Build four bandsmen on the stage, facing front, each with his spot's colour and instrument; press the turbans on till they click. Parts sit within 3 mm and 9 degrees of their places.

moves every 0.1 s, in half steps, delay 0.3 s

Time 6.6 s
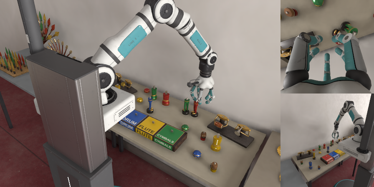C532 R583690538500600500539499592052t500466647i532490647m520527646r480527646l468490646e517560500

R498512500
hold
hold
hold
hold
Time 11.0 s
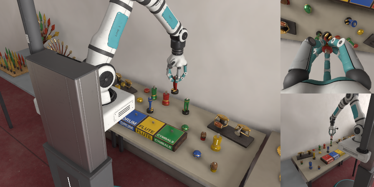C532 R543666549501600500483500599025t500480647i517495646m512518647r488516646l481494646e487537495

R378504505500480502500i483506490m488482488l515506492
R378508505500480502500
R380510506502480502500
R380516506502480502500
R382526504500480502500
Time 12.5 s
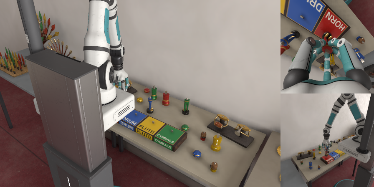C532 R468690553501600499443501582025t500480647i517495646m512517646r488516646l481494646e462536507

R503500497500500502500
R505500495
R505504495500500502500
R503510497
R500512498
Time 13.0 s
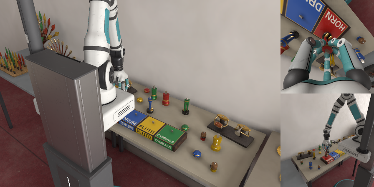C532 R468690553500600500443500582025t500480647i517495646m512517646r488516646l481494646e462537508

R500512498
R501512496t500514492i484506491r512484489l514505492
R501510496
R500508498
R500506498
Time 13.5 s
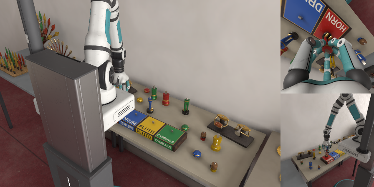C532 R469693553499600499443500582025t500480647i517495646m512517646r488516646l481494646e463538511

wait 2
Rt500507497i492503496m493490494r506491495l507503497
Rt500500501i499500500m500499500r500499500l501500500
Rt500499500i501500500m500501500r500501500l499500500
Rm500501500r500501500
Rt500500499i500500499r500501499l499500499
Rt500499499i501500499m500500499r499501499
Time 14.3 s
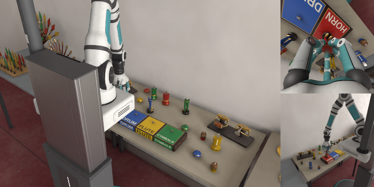C532 R469695553499600499443500582026t500479647i518494647m513518647r488517646l481494647e463540512

Rt500495500i505499500m503503500r497504500l495498500
Rt500490499i512496499m506507499r495507500l492497500
Rt500489500i513496500m507509500r493508501l489496501
Rt500493500i509497500m504506500r495506500
hold
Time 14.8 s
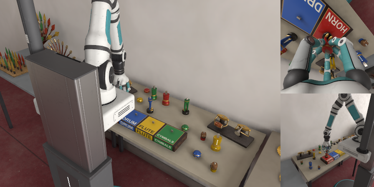C532 R469696553499600499443500582032t500477646i520494646m514520647r486519646l479493646e463540513

hold
R500490498
R500478498
R505456497500498500500
R515434497500496500500
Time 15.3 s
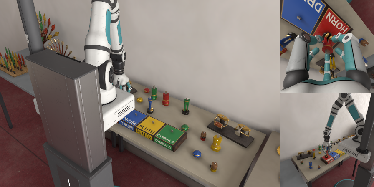C532 R469696553499600499443500582052t500466646i532490646m520528647r480527646l468489647e463540513

R539430499500494500500
R573446502500490500500
R601470507500488500500
R615494508498486498500
R619516507500486498500
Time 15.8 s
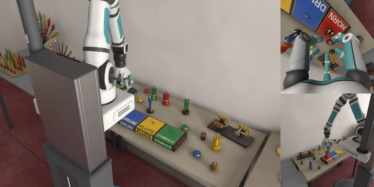C532 R473683553499600499441500580052t500466646i532490646m520528647r480527646l468489647e463533501

R616534506500486498500
R598550504500488498500
R567560503500490498500
R537556500500494498500
R513540497
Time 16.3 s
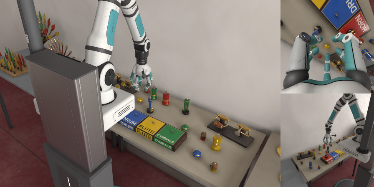C532 R503683555499600499431500572052t500466646i532490646m520528647r480527646l468489647e477537504

R502522498
R498508498
hold
hold
hold
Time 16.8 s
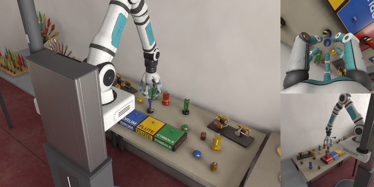C532 R513695556500600499427500569052t500466646i532490646m520528647r480527646l468489647e486545512

R500508498500498500500t500503500i497501500m498497500r502498500l504501500
R500518498500496500500t500504500i496501500m497496500r503497500l505502500
R500524498502496500500t500504500i496501500m497496500r502497500l505502500
R500526498502496500500t500504500i496501500m497496500r502496500l505502500
R500524498t500504500i496501500m497496500r502496500l506502500
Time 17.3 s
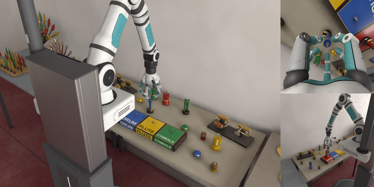C532 R513697556500600499427501568049t500468646i531490646m519527647r481527646l469490647e486546513

R501520496500498500500t500504500i496501500m497496500r503497500l506502500
R500512498t500504500i495501500m497496500r503497500l506502499
R500506498t500504500i495502500m497496500r503497500l506502499
Rt500504500i495502500m497496500r502496500l505502500
Rt500504500i495502500m497495500r502496500l504501500
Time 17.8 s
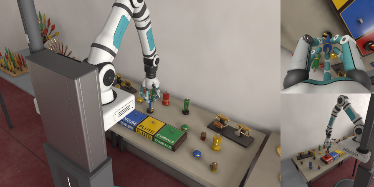C532 R513704556500600500425500566036t500474646i525492647m515521647r484522646l477493647e489550517

Rt500504500i500500499m497495500r503496500l499500500
Rt500504500i500500499m500499499r503496500
Rt500503499i493502497m497495497r503496498l507502497
Rt500507496i485505494m493489493r507491494l514504494
Rt500512493i480507490m488484489r510486490l519506490
R498496498t500512493r511485489l519506489
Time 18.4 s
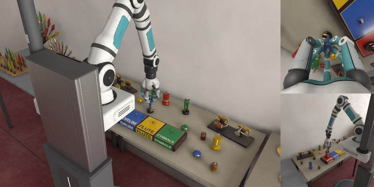C532 R513704556500600500425500566025t500479647i522493647m512516648r487517647l480494647e489550517

R499484496500502500500r510486490
R499468496502510500500
R495452493502542500500i481506490
R491442488500574500500
R484444480500590500500
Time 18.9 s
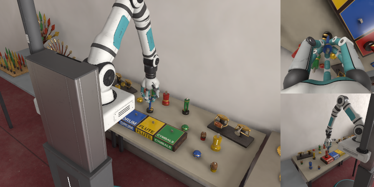C532 R513703556500600500425500566023t500481646i521494647m511515647r488516646l482495646e488550516

R479452475500594500500
R472460469500596500500
R467466466500596500500m490484490
R464476461500596502500
R462484459500596502500
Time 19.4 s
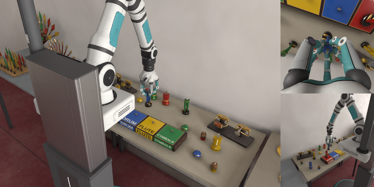C532 R510689552500600500482500598023t500481646i521494647m511516647r488516646l482495646e482540506

R460490458500596500500
R460498458500594500500
R462512459500586502500
R467522464500572502500
R481526477500542500500
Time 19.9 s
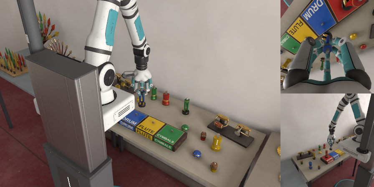C532 R499684542501600500568500574023t500480646i521493647m511515647r488516646l482494646e474533497

R494524490500516500500
R501514496
hold
hold
hold
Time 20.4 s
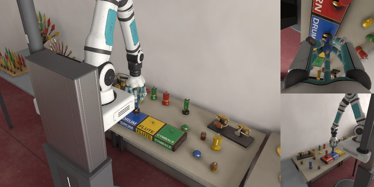C532 R492689535500600499596500529023t500480646i521493647m511515647r488516646l482494646e473534498

R501502496503500503500
R501504496m491484490r511487491
R501508496502500502500
R500510498
R500512498502500500500
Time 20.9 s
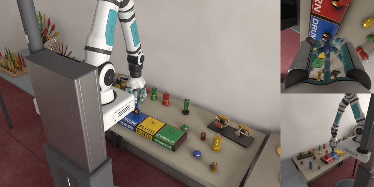C532 R492691535499600501596501529023t500480646i521493647m511515647r488516646l482495646e474534499

R500512498
R501512496
R500510498
R500508498l518504490
R501504496
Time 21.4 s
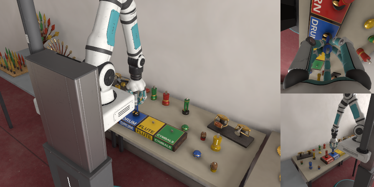C532 R492694535498600502596501529023t500480646i521493647m511515647r489517646l482495646e476536502

hold
R498502498
hold
hold
R500504498t501509495i486505493m493488493r507490493l514503493
Rt500503499i495502498m497496498r503496498l505501498
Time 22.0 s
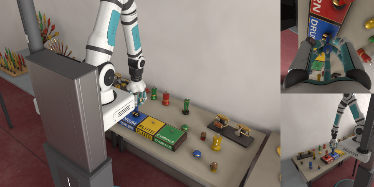C532 R493695535498600502596501529023t500480646i521493647m511515647r489516646l483494646e477537503

Rt500499500i501500500m500501500r500501500l499500500
hold
Rt500499500m501500500r500501500
Ri501500500m501500500l500500499
Rt500497500i503499500m502502500r498502500l498499500
Rt500493500i506498500m505507500r495506500l492497500
Rt500490500i508497499m507509499r493508500l488496500
Rt500491500i508497500m506509500r494507500l489496500
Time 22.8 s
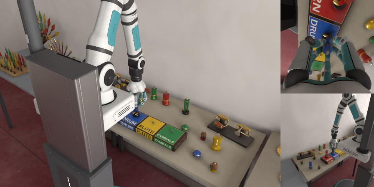C532 R493696535498600502596501529027t500478646i523493647m512517647r488518646l481494647e477537504

Ri505498500
Rl497499500
R501496496m501501500
R501486496
R498472498
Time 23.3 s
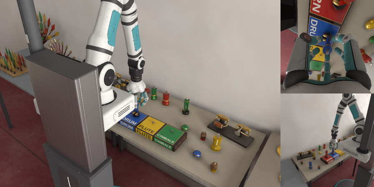C532 R492696535498600502596501529050t500467646i532489647m519527647r481527646l468490647e477537504

R495452503500504500500
R490436516500512500500
R478438542500528500500
R464450570498546502500
R453472590498556502500
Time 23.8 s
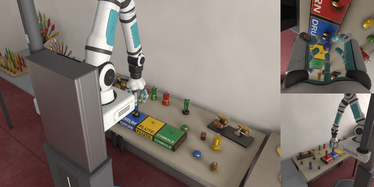C532 R492690535498600502596501528052t500466646i532489647m520527647r480527646l468489646e474534498

R449488599498558500500
R446500601500560500500
R447506599500562502500
R447512599500562502500
R449518597502560500500
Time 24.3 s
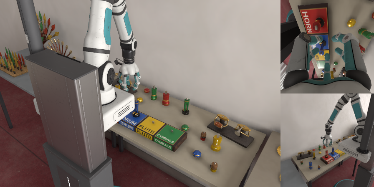C532 R482679555499600500599501486052t500466646i532489647m520528647r480527646l468490646e466533499

R451528591502560500500
R454536584500556500500
R465544564500540500500
R479548540502524500500
R490538516504512501500
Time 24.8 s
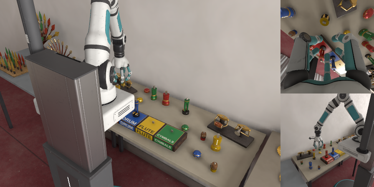C532 R467684583500600500575500434052t500466646i532489647m520528647r480527646l468490646e461543518

R497524503
R500510498
hold
R501498496500500500500
R501498496
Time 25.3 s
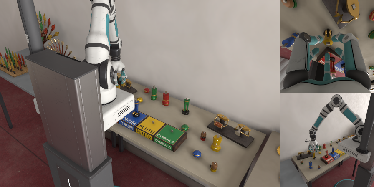C532 R461695594500600500559500419052t500466646i532489647m520527647r480527646l468490646e459553529

Rt500501500i498501500m499498500r501499500l501500500
R503508497500502500500t500505500i495502500m497496500r503497500l504501500
R505518497500506500500i495502500m497496500
R505524497500508500500t500505500i494502500m497496500r503496500l504502500
R503526497500506500500t500505500i494502500m497496500r502496500l505502500
R501524496500504498500t500504500i494502500m497496500r502496500
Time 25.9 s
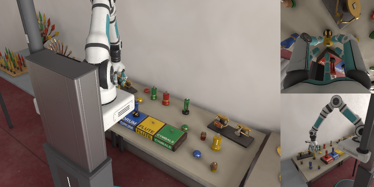C532 R461697593500600500558500418046t500469646i530490647m518525647r482526646l470490647e459554530

R501518496500504498500t500505500i494502500m497496500r503496500l505501500
R498510498t500505500i494502500m497495500r503496500l505501500
R500506498t500505500i494502499m497495500r503496500l505501500
Rt500505500i494502499m496495500r503496500l505502500
Rt500499500i499500499m499499499r503496500l501500500
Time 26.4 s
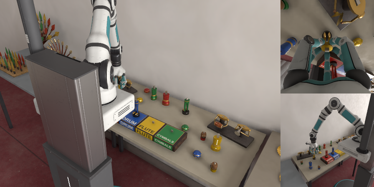C532 R462703593500600500554500416032t500477646i521493647m514519647r485520647l476492647e459558533

Rt500499500r503496500l500500499
Rt500505498i494502497m495494497r503496498l507502497
Rt500511495i486505493m491488493r506492494l514505493
Rt500515493i480507489m488483490r510487490l519507490
Rm488483489r510486489l520507489
R500496498m489483489r510486490l520506489
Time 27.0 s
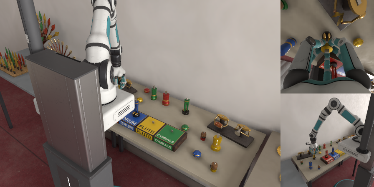C532 R462704593500600500554500416024t500479647i518494647m512517647r488516647l478493647e459558534

R502486498
R507470497500496500500
R523452487500484500500
R545438473500466500500
R562438455500444502500
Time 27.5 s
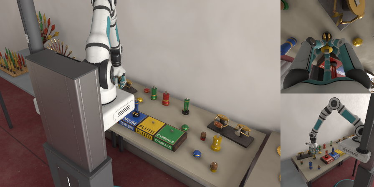C532 R462702594501600500554500416023t500481646i517494646m511516647r489516646l478493647e459558533

R567442439500424502500
R569450432500418500500t500513493r509485490l520505489
R568458427500418498500
R564464426498418498500
R562468426498420500500
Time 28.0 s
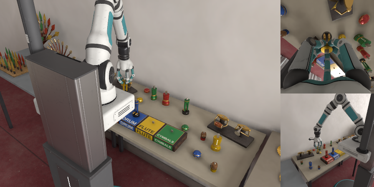C532 R477687583500600500587500452023t500481646i517494646m512516647r489516646l478493647e465546521

R562474424498422500500
R563478422500422500500
R561482422500422500500
R559488421498422500500
R555494420498424498500
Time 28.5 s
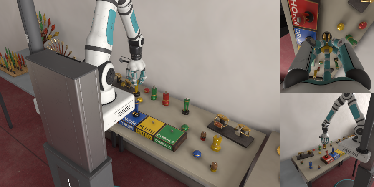C532 R495679563500600500597500526023t500481646i517494646m511516647r489516646l478493647e471537505

R548502416498424498500r509485490l520504490
R540510413498424500500
R535518409500426500500
R529526408500428498500
R522532411498436498500
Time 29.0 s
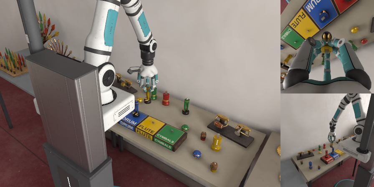C532 R509678540500600500555500584023t500481646i517494646m511516647r489516646l479493647e475532493

R516534428498456500500
R512534449498478500500
R506530475i483506490m490483490r509485490
R500522492
hold
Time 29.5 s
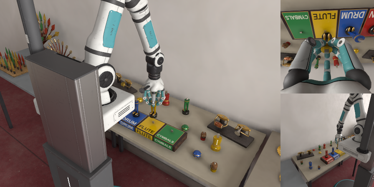C532 R516686519500600501504500600022t500481646i517494646m511516647r489515646l478493647e481532487

hold
R500498498
hold
hold
R496500499
R494502501500502500500
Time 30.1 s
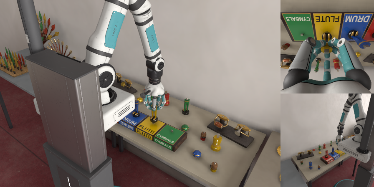C532 R517690517500600500502500600022t500481646i517494646m511516647r489515646l478493647e485534490

R496506501
R498510500
R500514498
R500514498
R500512498
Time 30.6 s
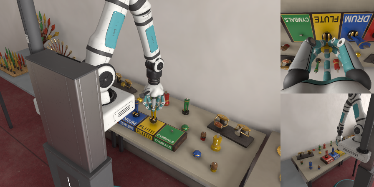C532 R516691517500600500503500600022t500481646i517494646m511516647r489515646l478493647e485535491

R500510498
R500508498
R500506498502502500500
Rm491483490r508484490l521504489
R498502498500500500500
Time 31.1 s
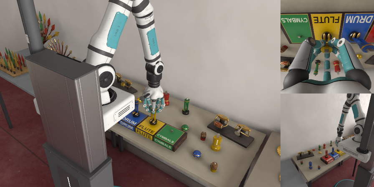C532 R516695517500600500503500600022t500481646i517494646m511516647r488515646l478493647e489537493

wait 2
Rt500510494i487505493m493488493r506488493l516503492
Rt500504498i496502498m498496498r502496498l506501498
Rt500499500i501500500m501500500r500501500l499500500
hold
Rm500501500r499500500
Rt500499500i501500500m500501500r499500500l500500499
Rt500497500i503499500m501502500r498502500l498499500
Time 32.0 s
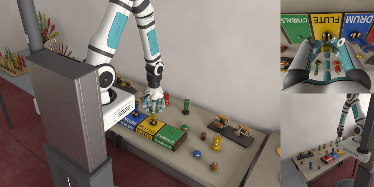C532 R516695517500600500503500600025t500480647i518494647m512516647r488516646l477492647e489537494

Rt500493499i508497499m504506499r496506499l494498499
Rt500491500i511497500m506508500r494509500l491497500
Rt500490500i511497500m506509500r494509500l491497500
R500498498l495499500
Rt500497500l499500500
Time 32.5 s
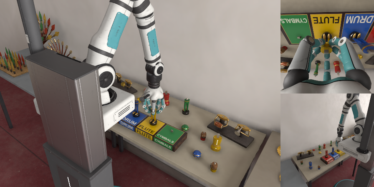C532 R516696517500600500504500600032t500476646i521493646m514519647r486519646l474491647e490537494

R500496498m501501500
R500484498
R500468498
R502450500
R509442504500504500500
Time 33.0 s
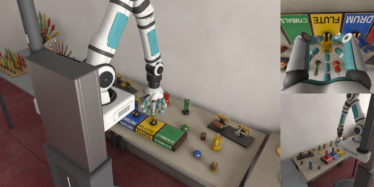C532 R516695517500600500504500600052t500466647i532490646m520528647r480527646l467489647e489537494

R536456523500514500500
R566474544500526500500
R591490562500536502500
R603502571500542500500
R607508571500546500500
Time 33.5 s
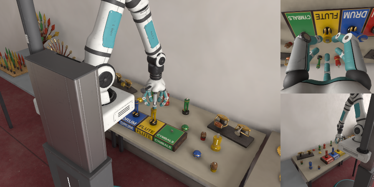C532 R519684519500600500509500600052t500466647i532490646m520527647r480528646l467489647e482532487

R605512571502546500500
R603518569502546498500
R598524565500544498500
R582532555500534498500
R562538543500524498500
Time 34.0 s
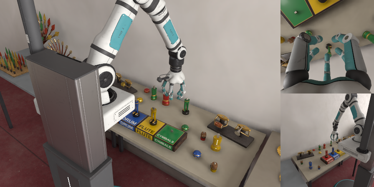C532 R547684539499600500547501588052t500466647i532490646m520527647r480528646l467489647e497543498

R534534522502512498500
R513526507
R502512500
R498502498500500498500
hold
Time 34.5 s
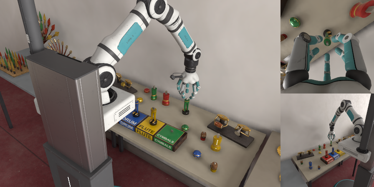C532 R567694553499600500570501572052t500466647i532490646m520527647r480528646l467489647e511559508

hold
R498508498500504500500t500502500i499500500m499498499l502501500
R498518498500508500500t500505500i496501500m497495499r503497500l505502500
R498526498500508500500m497496500
R498526498500508500500t500505500i496501500m497496500r502497500l505501500
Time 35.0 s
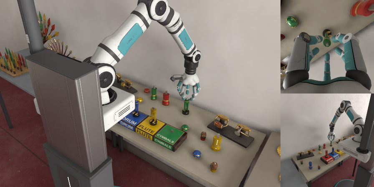C532 R567695553500600500570500571052t500466647i532490646m520527647r480528646l467489647e511560508

R498524498t500505500i496501500m497497500r502497500l505501500
R500518498500504498500t500505500i496501500m497496500r502497500l505501500
R500512498t500505500i496501500m497496500r502497500l505502500
R498506498500500500500t500505500i496502500m497496500r502497500l505502500
Rt500505500i496502500m497496500r502497500l505502500
